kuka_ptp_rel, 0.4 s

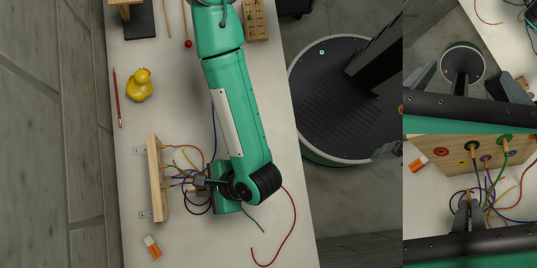R joints 89 31 -114 87 -122 75 -67, 706 -246 98, 37 -37 -85, -70 -71 0, 6. L joints 110 19 -85 99 -70 98 -97, 501 -1 423, 0 0 -100, 0 -100 0, 110. Torso joints 665. Camera 713 -233 964, -13 -11 -99, -62 79 -1

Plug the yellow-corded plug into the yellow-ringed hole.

R: PTP_REL {A1 -1.98, A2 -1.13, A3 0.05, A4 -7.31, A5 0.76, A6 -3.48, A7 -4.44}
R: GRIP(0.4)
L: PTP_REL {A1 -0.01, A2 0.10, A3 0.02, A4 0.09, A5 0.00, A6 -0.01, A7 0.00}
